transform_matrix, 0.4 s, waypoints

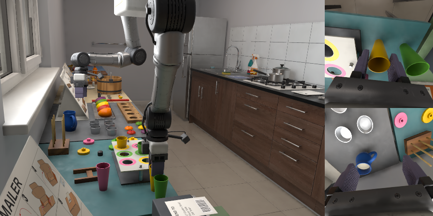R 244 -183 985, 1 15 -99, 18 97 15, 94. L 28 424 859, 0 0 -100, 9 100 0, 41. Base. Camera 265 1199 1262, -30 -92 -24, -95 30 4
right matrix: -0.984 0.177 0.014 0.244 0.177 0.972 0.152 -0.183 0.013 0.152 -0.988 0.985; gripper: 0.094
left matrix: -0.996 0.094 0.002 0.028 0.094 0.996 -0.001 0.424 -0.002 -0.001 -1.000 0.859; gripper: 0.041
base: 0.000 0.000 0.000

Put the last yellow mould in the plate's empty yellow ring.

left matrix: -0.996 0.094 0.002 0.028 0.094 0.996 0.000 0.414 -0.002 0.000 -1.000 0.900; gripper: 0.037
